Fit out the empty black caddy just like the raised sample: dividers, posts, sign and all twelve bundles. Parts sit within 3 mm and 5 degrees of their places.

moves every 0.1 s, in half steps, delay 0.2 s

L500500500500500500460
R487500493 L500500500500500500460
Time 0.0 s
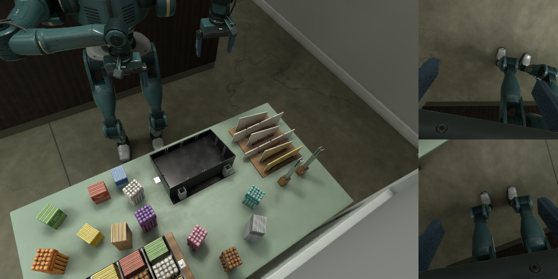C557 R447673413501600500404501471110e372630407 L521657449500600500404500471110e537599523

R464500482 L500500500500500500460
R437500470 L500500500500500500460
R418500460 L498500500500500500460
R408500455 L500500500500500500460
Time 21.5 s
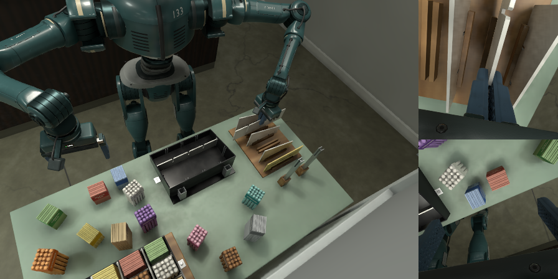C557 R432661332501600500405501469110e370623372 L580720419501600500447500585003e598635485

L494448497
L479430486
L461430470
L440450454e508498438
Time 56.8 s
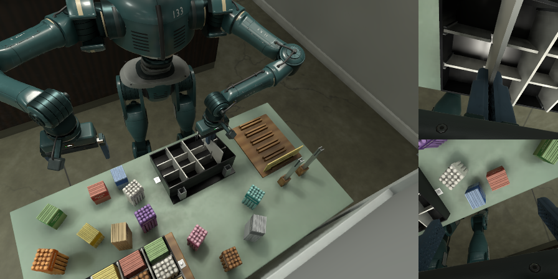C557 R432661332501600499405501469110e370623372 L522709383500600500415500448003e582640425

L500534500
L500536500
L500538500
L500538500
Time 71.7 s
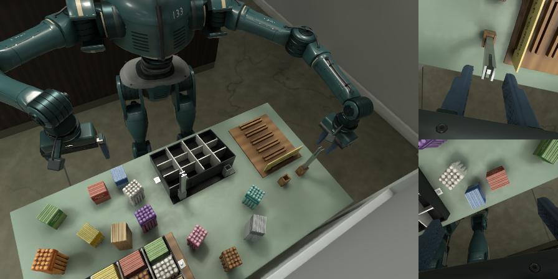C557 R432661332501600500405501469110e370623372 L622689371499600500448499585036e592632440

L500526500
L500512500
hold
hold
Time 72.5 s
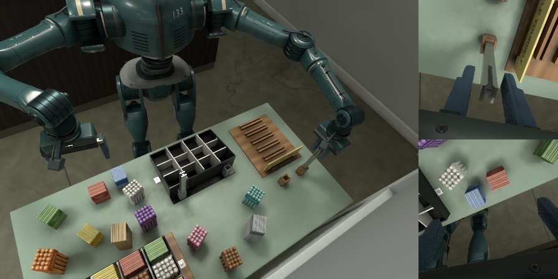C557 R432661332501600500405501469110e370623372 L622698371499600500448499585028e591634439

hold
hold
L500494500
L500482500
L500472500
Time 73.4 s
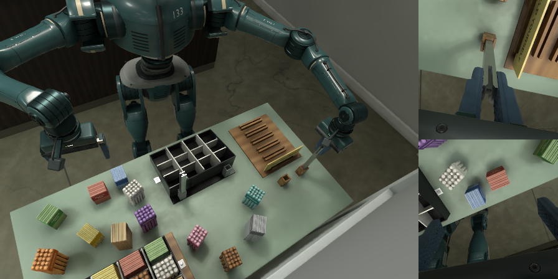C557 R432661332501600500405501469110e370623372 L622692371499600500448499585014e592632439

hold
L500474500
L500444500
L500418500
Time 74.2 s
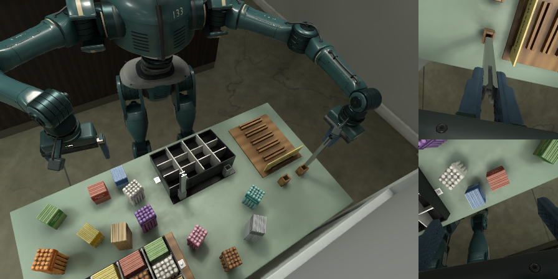C557 R432661332501600500405501469110e370623372 L621677371499600500448499585014e592626440

L394500494
L392512493
L390514491
L390514491e495498489
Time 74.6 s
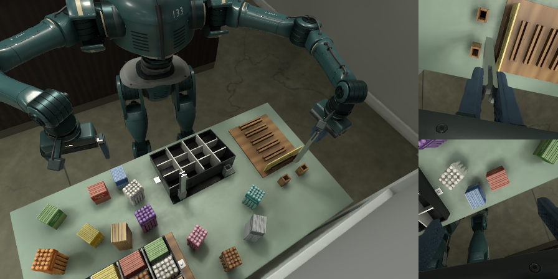C557 R432661332501600500405501469110e370623372 L601671369500600500448500585014e593624444

L390512491
L390510491
L390512491
L390510491
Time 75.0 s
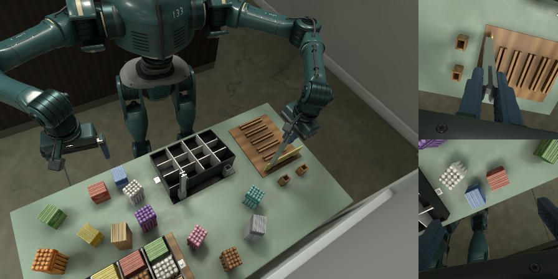C557 R432661332501600500405500469110e370623372 L581674368500600500448500585014e593624441

L394510494
L400510494e476498459
L410508493e474496459
L430506493e475496463
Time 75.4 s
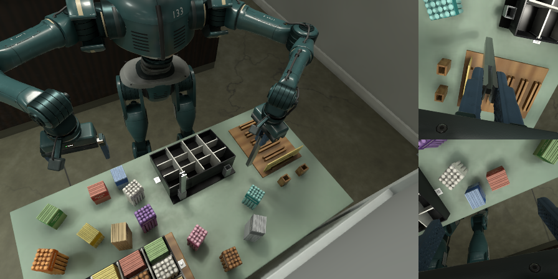C557 R432661332501600500405500469110e370623372 L555676365500600500448500585014e587625432

L452504497
L476502498
hold
hold
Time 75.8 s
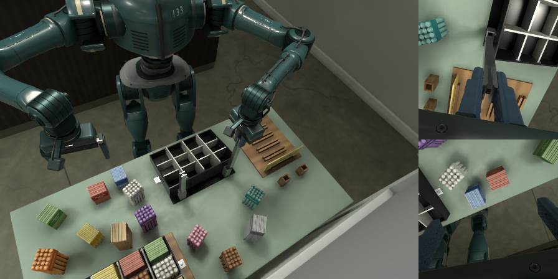C557 R432661332501600499405501469110e370623372 L543678364500600501448499585014e584625427

hold
L502508502
L502520502
L502526500
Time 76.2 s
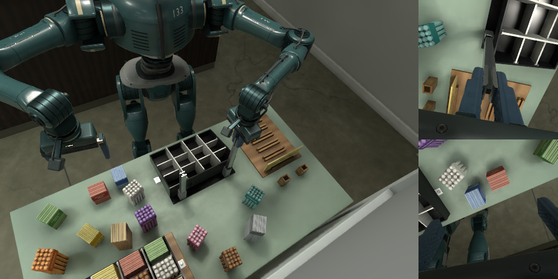C557 R432661332501600500405500469110e370623372 L542678364500600500448499585014e584625426

L500526500
L500532500
L500542500
L500550500
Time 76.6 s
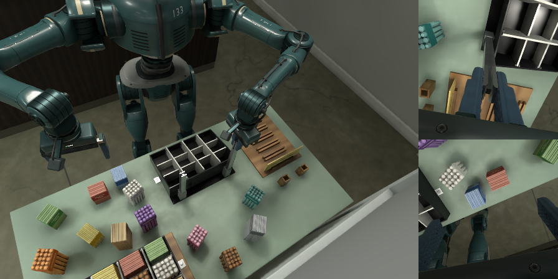C557 R432661332501600500405501469110e370623372 L542683364500600500448499585014e584627426

L500550500
L500540500
L500526500
L500514500
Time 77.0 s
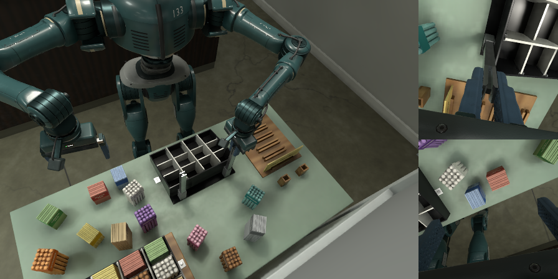C557 R432661332501600500405501469110e370623372 L542694364500600500448499585014e584633426

hold
hold
L500504500500500500515
hold
hold
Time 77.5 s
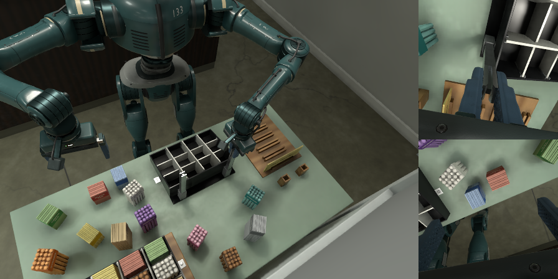C557 R432661332501600499405501469110e370623372 L542696364500600500448499585014e584634426

hold
L504500504500500500493
L522504518
L545510533e528494539
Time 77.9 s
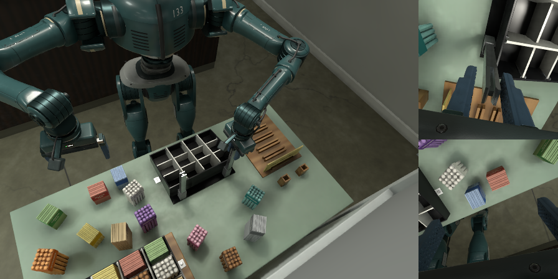C557 R432661332501600500405501469110e370623372 L542696364500600500448499585029e583634426

L570516545
L587516551
L598518550
L600522544
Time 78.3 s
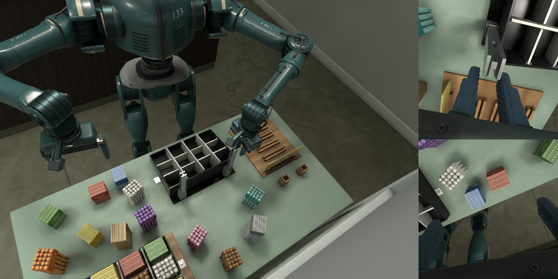C557 R432661332501600500405501469110e370624372 L553699372500600500447500585022e591634438

L605522533
L608520523e515500550
L611520513e509496531
L610522505
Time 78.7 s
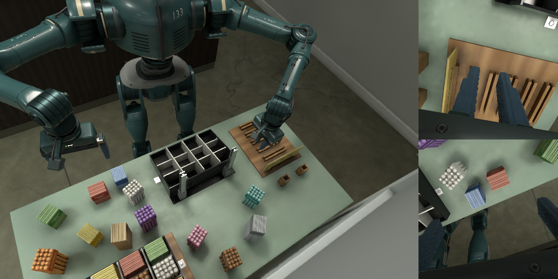C557 R432661332501600500405501469110e370624372 L572703379500600500448500585022e596635450

L601528498
L589532495
L555536493
L522536496
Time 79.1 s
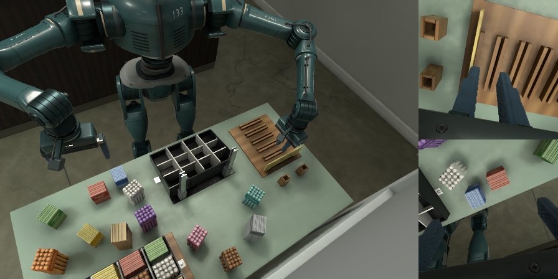C557 R432661332501600500405501469110e370623372 L597709381499600501447499585022e597636454

L504524498
hold
hold
hold
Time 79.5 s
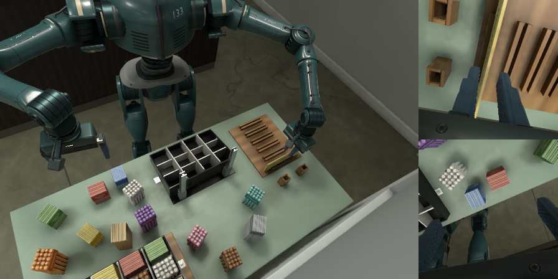C557 R432661332501600500405501469110e370623372 L602714381499600501447499585022e596638452

hold
L500516500
L500532500
L500542500
L500542500
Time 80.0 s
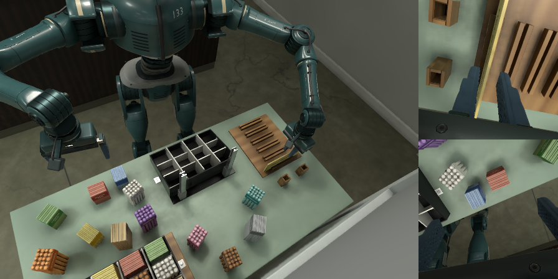C557 R432661332501600499405501469110e370623372 L602717381499600500447499585022e596640452

L500536500
L498528500
L500514500
hold
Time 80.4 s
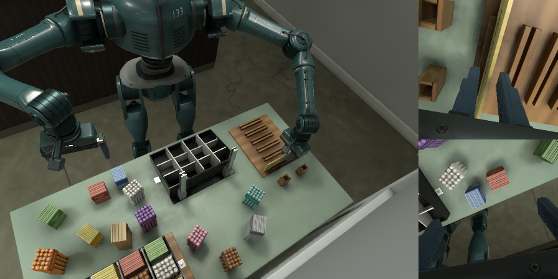C557 R432661332501600500405501469110e370623372 L602725381499600501447499585022e595643450

hold
L500500500500500500478
hold
hold
hold
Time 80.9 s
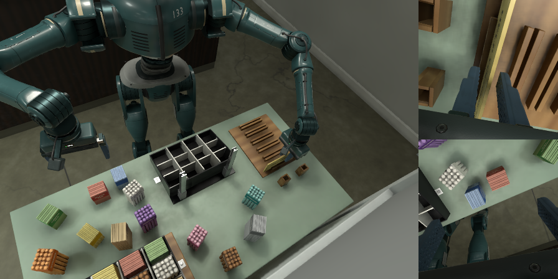C557 R432661332501600500405501469110e370623372 L602726381499600500447499585022e594643450

hold
hold
L500498500
L500488500
L500476500
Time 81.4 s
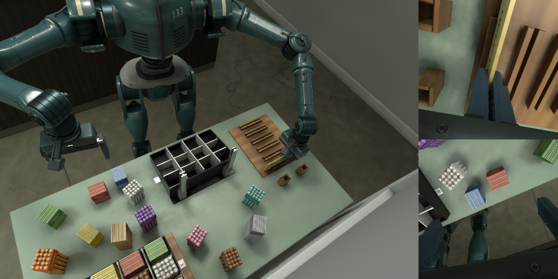C557 R432661332501600500405501469110e370623372 L602726381499600501447499585003e594643450

L500470498e504482504
L500470500
L500480500
hold
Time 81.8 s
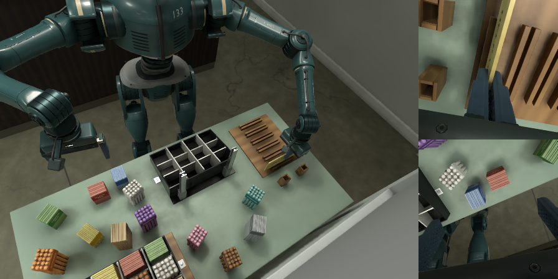C557 R432661332501600499405501469110e370623372 L602721380500600500447500585003e595640451

hold
hold
L500474500
L500446500
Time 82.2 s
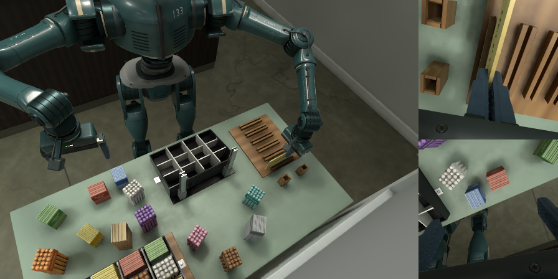C557 R432661332501600500405500469110e370623372 L602719381499600500447499585003e595640451

L500420500
L496410498
L482406494
L467410489e502466500
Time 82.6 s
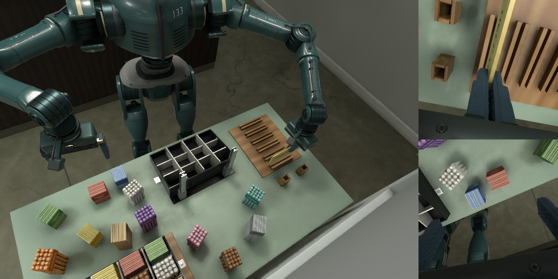C557 R432661332501600500405501469110e370623372 L602707381500600500447500585003e596637453

L444424480
L426440473
L411454469
L407464469500500500500
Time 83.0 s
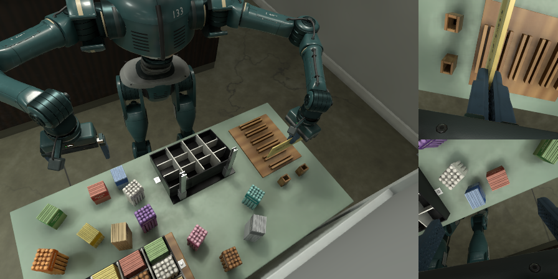C557 R432661332501600500405501469110e370623372 L593689377500600500448500585003e597630453

L403466466e481482450
L403466466
L403466466
L403468466
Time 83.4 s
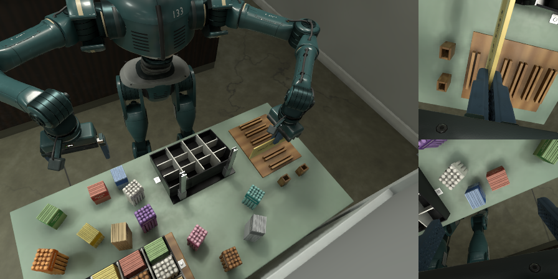C557 R432661332501600500405500469110e370623372 L573681370500600500448500585003e594627444

L405468466
L405468466e460480440
L403466466e454476439
L403466466
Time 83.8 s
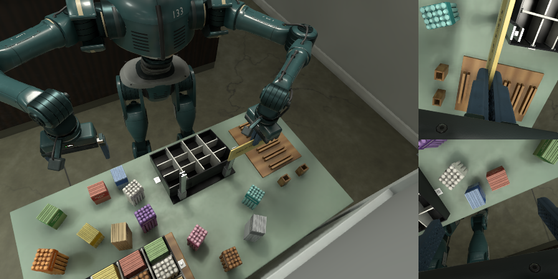C557 R432661332501600499405500469110e370623372 L553675363500600501448499585003e587624432

L403466464
L405470466
L416492472
L432514475
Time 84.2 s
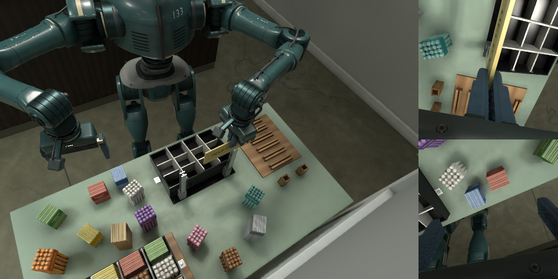C557 R432661332501600500405500469110e370623372 L532667356500600501448499585003e576620419

L459530484e474506479
L486534495
L498522500
hold
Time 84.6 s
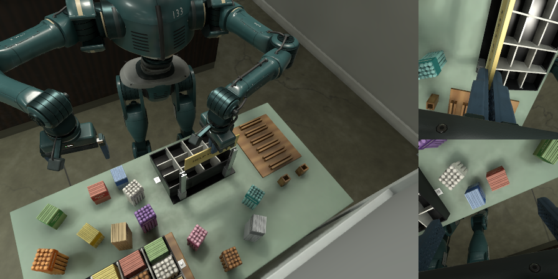C557 R432661332501600500405501469110e370623372 L520671351500600501448499585003e567620410

L500500500500502500500
hold
hold
L502510500
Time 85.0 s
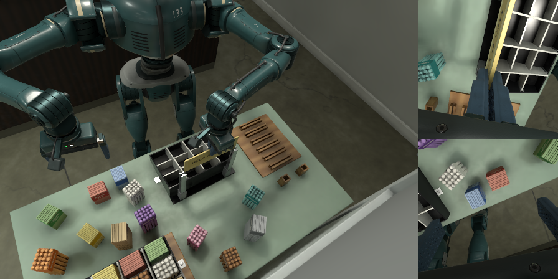C557 R432661332501600500405501469110e370623372 L520673352500600501448499586003e567621410

L500520500500498502500
L500524500
L500520500500500500500
L500518500
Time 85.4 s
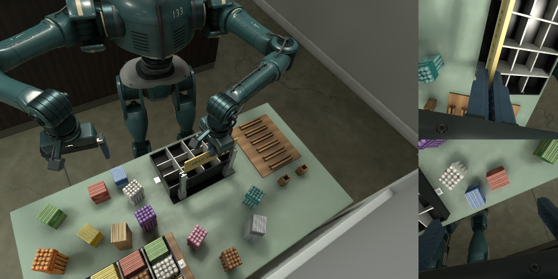C557 R432661332501600500405501469110e370623372 L520675352499600501448499585003e567623410

L500522500
L500532500
L500540500
L500538500
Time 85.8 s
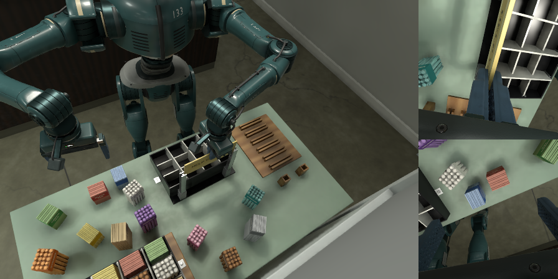C557 R432661332501600500405501469110e370623372 L520681351499600501448499585003e567626410

L500528500
L500514500
hold
hold
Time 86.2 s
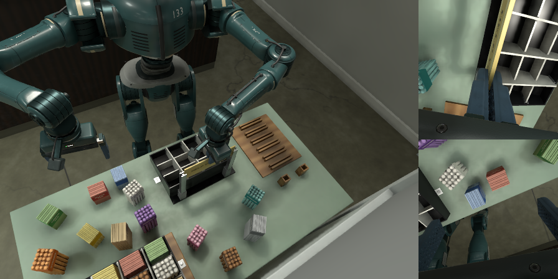C557 R432661332501600500405501469110e370623372 L520687351499600501448499585003e567629410

R483520492500508500460 L500502500500500500515
R466544483500518500460 L500498500
R446566475500528500460 L500476500
R436576472500532500467 L502450500
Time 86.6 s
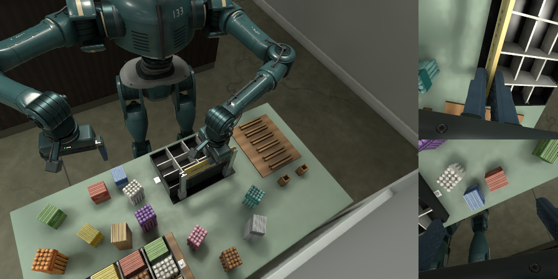C557 R429665330501600499403501475098e368625373 L520687351499600501448499585016e567629410

R431582471500536500500 L518432502e509460509
R431582469500536500500 L540432506
R431584469500536500500 L569460511
R433582469498534500500 L593494517
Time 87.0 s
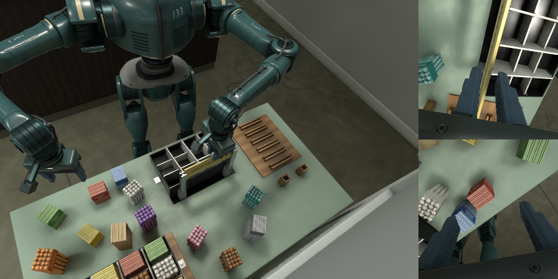C557 R415682324501600500400501500065e362631378 L524675352499600500448499585018e570622412

R433582469498534500500 L605514518
R433582469500536500500 L605516518
R433580469500534502500 L603516516
R442572472498530502500 L603516516e536504544
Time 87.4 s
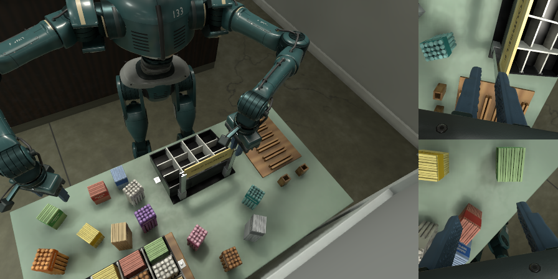C557 R402697318501600500402501522065e360634380 L542675355499600500448499585018e578623419

R464558482498520500500 L605516518e534504546
R483542492498510500500 L605514518e530502545
R494522497 L605516518
R498508500500500500500 L605516516
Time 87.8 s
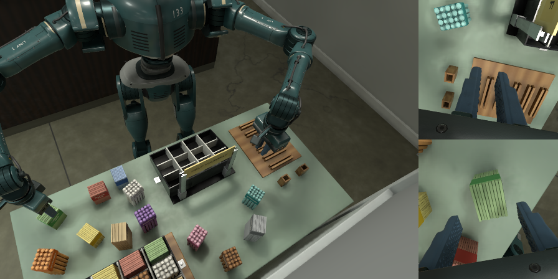C557 R392712313501600499408501540065e360639380 L567679360499600500448499585018e588625432

L605516516
L605516516
L599514516
L587516515
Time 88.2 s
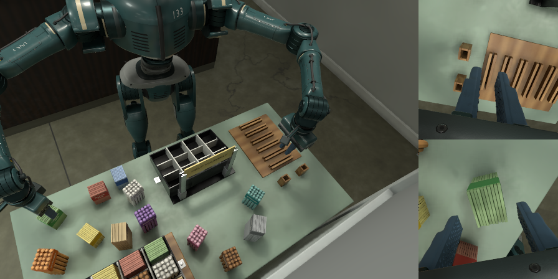C557 R391714313501600499409501540065e361640380 L586682363499600500448499585018e591627437

L559520510
L532524505
L510518501
Le502496500
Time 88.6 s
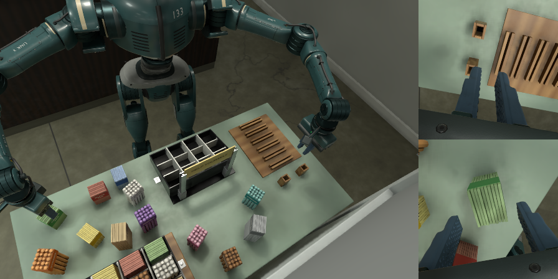C557 R392713313501600499408501540065e361640380 L602686366498600500448499585018e592630440

hold
R500500500 L500498500
R500502500
R500514500
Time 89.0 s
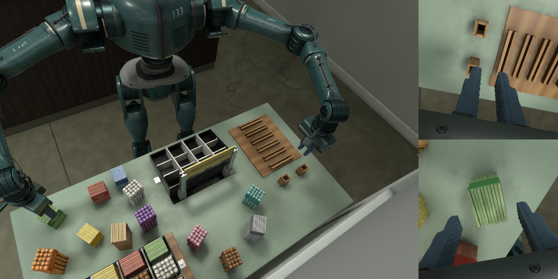C557 R391713313501600499408501540065e361640380 L602687366499600500448499585018e592629440

R500530500
R500540500
R498540500
R500534500
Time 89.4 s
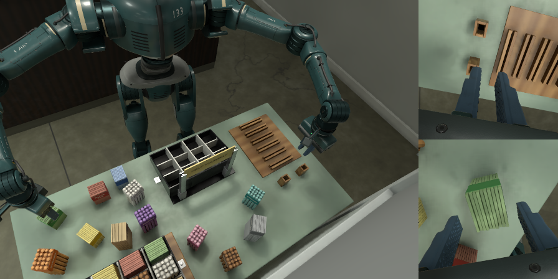C557 R391719313501600499408501540065e362642379 L603687366499600500448499585018e592629440

R500524500
R500514500
hold
hold
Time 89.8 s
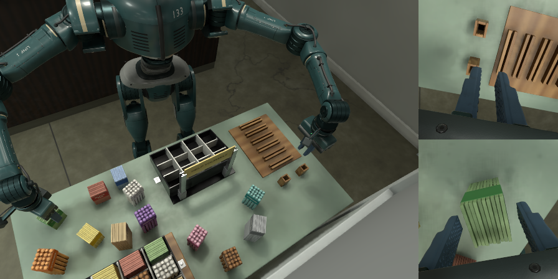C557 R391724313501600499408501540065e363644379 L603687366499600500448499585018e592629440

R500498500500500502471
hold
R502500500500500500500
hold
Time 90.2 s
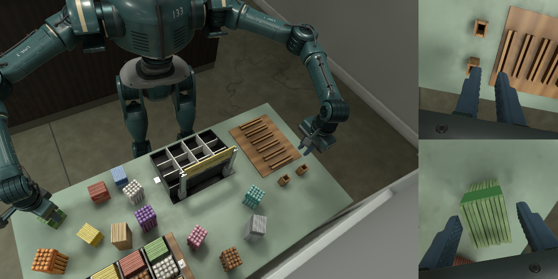C557 R391724313500600499408500540060e363644379 L602687366499600500448499585018e592629440

R500500500
hold
R500498500
R500488500
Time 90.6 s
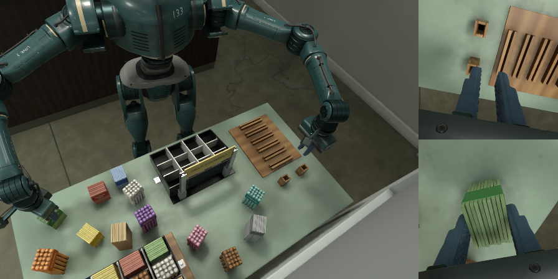C557 R391724313500600499408500540041e363644379 L602687366499600500448499585018e592629440

R500478498
R500470498
R500470500
R498480500
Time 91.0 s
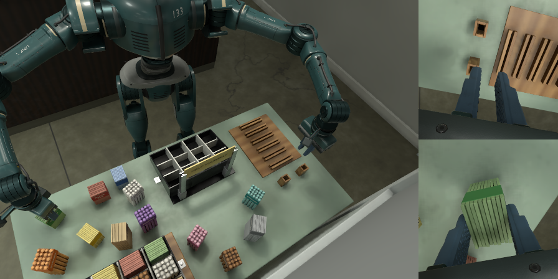C557 R391721313500600499408500540041e362643379 L602687366499600500448499585018e592629440

R500492500
hold
hold
R500472500e496482500
R504444502
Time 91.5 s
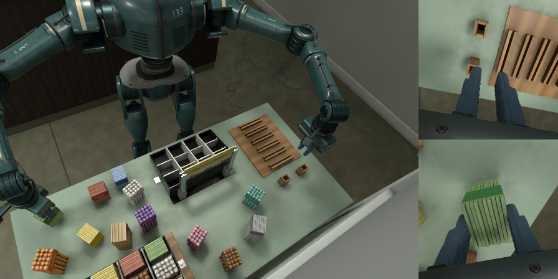C557 R391718313500600499408500540041e362642380 L602687366499600500448499585018e592629440

R519422512500504500500
R538422526500506500500
R562440540500508500500
R581464554502510500500
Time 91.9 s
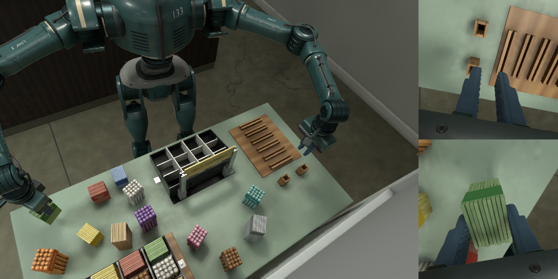C557 R393708314500600499409501541041e360637381 L602687366499600500448499585018e592629440

R592486561502512500500
R594496564502514500500
R594502564502514498500
R594500564500512498500
